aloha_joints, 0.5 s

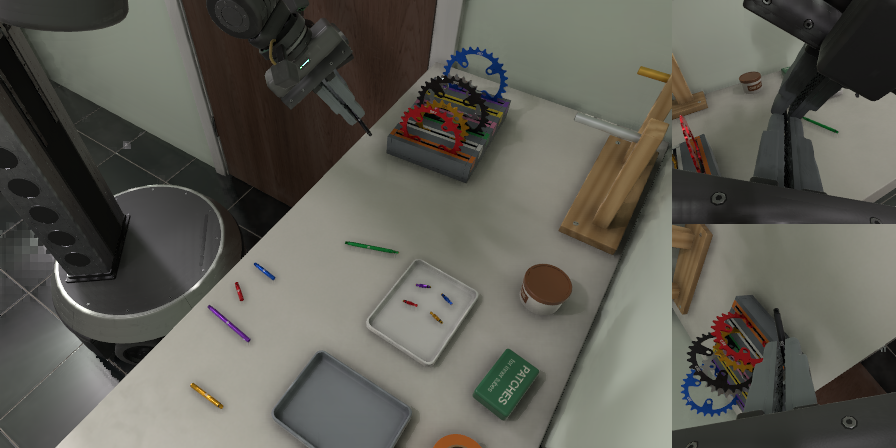R joints 93 47 -111 116 -64 -43 51, 582 -335 140, 61 -13 -78, -78 -26 -56, 5. L joints 70 -13 -120 60 22 -12 -113, 574 -302 136, 42 -89 -17, -87 -34 -34, 3. Torso joints 760. Camera 527 -906 594, 3 63 -78, 100 -8 -3
[1.221, -0.232, -2.096, 1.041, 0.386, -0.218, -1.976, 0.03, 1.632, 0.820, -1.929, 2.017, -1.112, -0.751, 0.890, 0.04, 0.760]

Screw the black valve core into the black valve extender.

[1.222, -0.231, -2.096, 1.044, 0.381, -0.218, -2.318, 0.16, 1.631, 0.820, -1.929, 2.018, -1.110, -0.753, 0.889, 0.00, 0.761]
